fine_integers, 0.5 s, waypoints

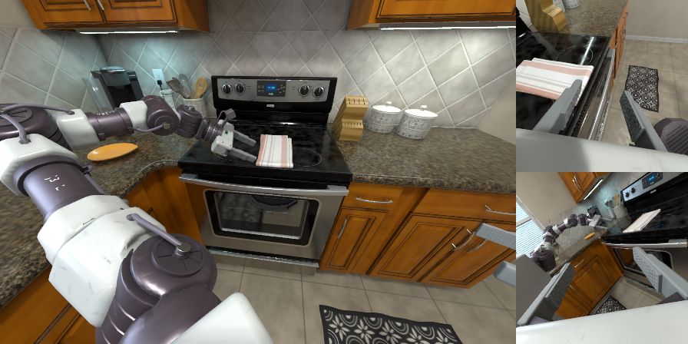R 458 -23 1104, -16 98 -7, 96 14 -25, 104. L 421 511 1047, 78 -35 -52, -55 -78 -31, 66. Camera 107 72 1333, 50 65 -57, 80 -61 0
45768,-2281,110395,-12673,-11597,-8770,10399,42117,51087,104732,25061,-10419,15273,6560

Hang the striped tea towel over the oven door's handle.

45763,-2272,110399,-12657,-11604,-8780,10400,50825,52002,105162,29061,-12044,10712,4658
